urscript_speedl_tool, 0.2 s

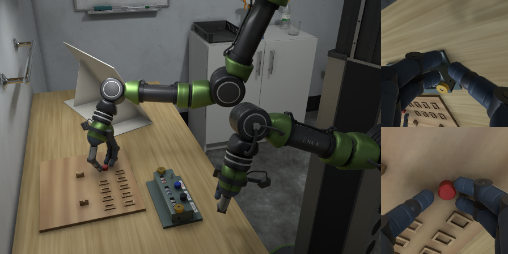R -267 677 1025, 0 100 0, 55 0 84, 21, tips 0 -20 146, 12 19 147, -12 19 146. L 82 597 748, -13 91 40, -22 36 -90, 6, tips 0 12 145, 12 -11 146, -12 -11 147. Base. Camera 710, 0 47 88, 100 -1 0

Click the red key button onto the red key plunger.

speedl(in_tool([-0.002, -0.001, 0.004, 0.00, 0.00, 0.00]), a=5) # right
rq_move(212) # right
set_thumb([0.000, 0.000, 0.000]) # right
set_index([0.000, 0.000, 0.000]) # right
set_middle([0.000, 0.000, 0.000]) # right
speedl(in_tool([0.000, 0.000, 0.000, 0.00, 0.00, 0.00]), a=5) # left
rq_move(243) # left
set_thumb([0.000, 0.000, 0.000]) # left
set_index([0.000, 0.000, 0.000]) # left
set_middle([0.000, 0.000, 0.000]) # left
set_base([0.000, 0.000, 0.00])
